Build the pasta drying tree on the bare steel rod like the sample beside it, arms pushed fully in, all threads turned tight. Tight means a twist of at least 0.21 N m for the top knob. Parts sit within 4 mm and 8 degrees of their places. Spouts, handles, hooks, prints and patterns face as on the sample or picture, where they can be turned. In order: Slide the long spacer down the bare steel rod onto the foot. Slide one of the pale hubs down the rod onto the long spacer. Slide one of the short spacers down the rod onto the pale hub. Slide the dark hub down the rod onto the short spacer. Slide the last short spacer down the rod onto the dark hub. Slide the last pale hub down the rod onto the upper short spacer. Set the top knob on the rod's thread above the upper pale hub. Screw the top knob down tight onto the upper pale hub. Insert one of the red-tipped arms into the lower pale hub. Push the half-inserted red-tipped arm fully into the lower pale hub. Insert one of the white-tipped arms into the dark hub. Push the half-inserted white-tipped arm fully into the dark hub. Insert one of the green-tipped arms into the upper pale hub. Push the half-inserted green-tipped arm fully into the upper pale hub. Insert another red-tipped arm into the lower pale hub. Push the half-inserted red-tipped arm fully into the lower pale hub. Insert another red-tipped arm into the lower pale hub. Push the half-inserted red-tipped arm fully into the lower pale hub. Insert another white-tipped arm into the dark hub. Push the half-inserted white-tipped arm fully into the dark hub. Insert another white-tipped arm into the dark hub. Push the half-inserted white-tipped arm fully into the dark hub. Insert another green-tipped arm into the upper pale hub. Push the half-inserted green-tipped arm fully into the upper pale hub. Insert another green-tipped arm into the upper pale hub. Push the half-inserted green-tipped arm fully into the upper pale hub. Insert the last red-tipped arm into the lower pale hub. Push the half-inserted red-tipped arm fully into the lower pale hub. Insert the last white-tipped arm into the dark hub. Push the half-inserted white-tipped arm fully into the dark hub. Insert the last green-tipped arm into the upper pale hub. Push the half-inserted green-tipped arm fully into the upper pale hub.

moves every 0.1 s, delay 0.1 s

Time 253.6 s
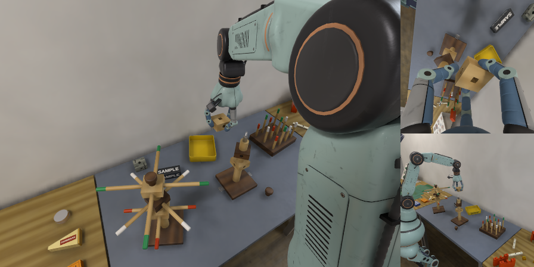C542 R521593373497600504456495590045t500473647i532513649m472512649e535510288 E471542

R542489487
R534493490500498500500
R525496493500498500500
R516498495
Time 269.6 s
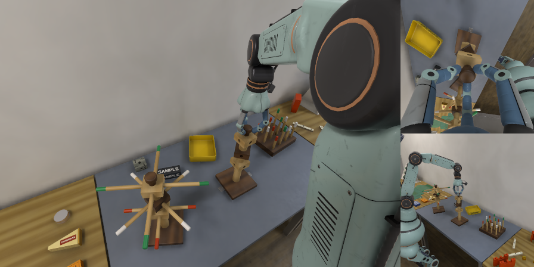C542 R540597370501600500524500403029t500478647i519511647m480511646e539509287 E471542

R499501500500455500500
R500500500500446500500m499500500
R501500500500445500500t500499500
R500500500500445500500t500499500i501501500m500501500
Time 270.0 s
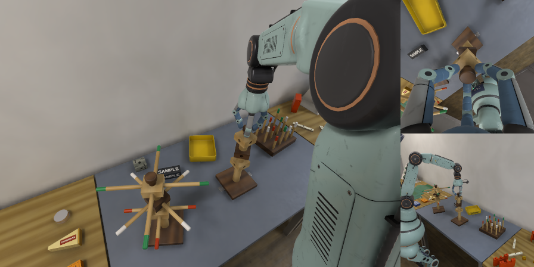C542 R540598370500600500579500438035t500475647i523512647m477513646e539509287 E471542

R500500500500445499500m500501500
R500500500500444499500
R500500500500445500500
R500500500500445500500
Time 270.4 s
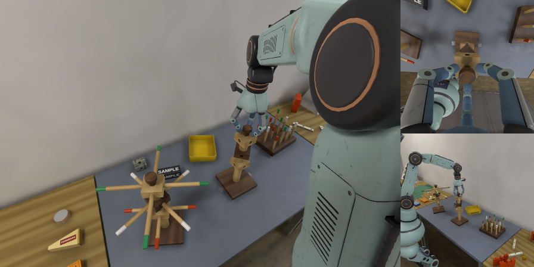C542 R540598370501600501599499516036t500474647i523513647m478513646e539509287 E471542

R500500500500445500500
R500500500499445500500
R500500500499445499500
R500500500500445500500
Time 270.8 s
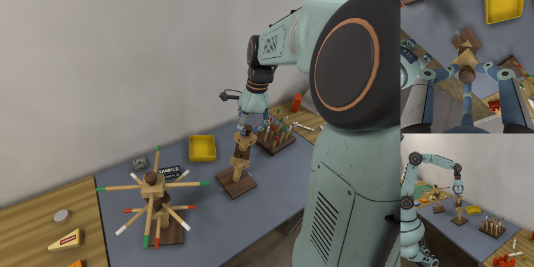C542 R540598370501600500555499583037t500474647i523513647m478513646e539509287 E471542

R500500500500444500500
R500500500500445500500
R500500500500444500500
R500500500500445499500
